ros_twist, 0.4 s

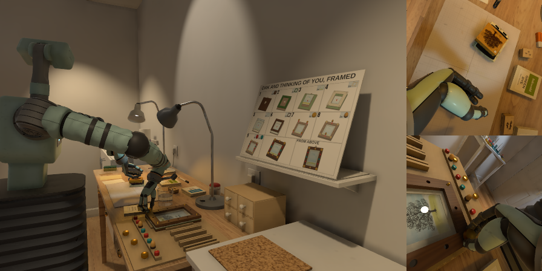R 414 -133 47, 0 0 -100, -82 -57 0, 15, tips 11 24 104, 19 51 105, 3 51 105. L 447 242 112, 90 -15 -42, 33 -41 85, 13, tips 10 -16 105, 17 -43 105, 3 -42 105. Base. Camera 198 -1168 445, 41 91 -9, 91 -41 -1

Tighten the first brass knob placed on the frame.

right_twist: {linear: {x: -0.001, y: 0.001, z: -0.003}, angular: {x: -0.01, y: -0.01, z: -2.08}}
right_gripper: {position: 0.000}
right_thumb: {thumb_x: 0.003, thumb_y: 0.001, thumb_z: -0.003}
right_index: {index_x: 0.000, index_y: 0.000, index_z: 0.000}
right_middle: {middle_x: 0.000, middle_y: 0.000, middle_z: 0.000}
left_twist: {linear: {x: 0.000, y: -0.001, z: 0.000}, angular: {x: 0.00, y: 0.00, z: 0.00}}
left_gripper: {position: 0.013}
left_thumb: {thumb_x: 0.000, thumb_y: 0.000, thumb_z: 0.000}
left_index: {index_x: 0.000, index_y: 0.000, index_z: 0.000}
left_middle: {middle_x: 0.000, middle_y: 0.000, middle_z: 0.000}
cmd_vel: {linear: {x: 0.000, y: 0.000}, angular: {z: 0.000}}
